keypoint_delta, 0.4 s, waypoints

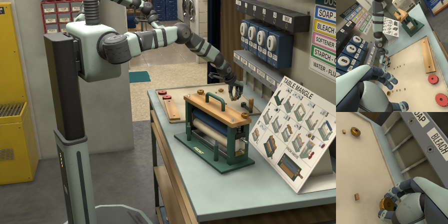R 311 696 1881, 0 100 0, 77 -1 64, 19, tips 13 23 104, 21 54 106, 5 55 105, -8 34 51. L -60 461 2137, 2 100 -3, -71 3 70, 36, tips 13 -15 104, 20 -64 106, 5 -64 105, -8 -34 55. Base. Camera 1605, -1 38 93, 100 3 0

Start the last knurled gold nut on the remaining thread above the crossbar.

R483427487512499507483500494t501513497i499492498m500494498r500501497 L500500499497500504503499497t500500500i499499500m500500500r500500500 B500500500
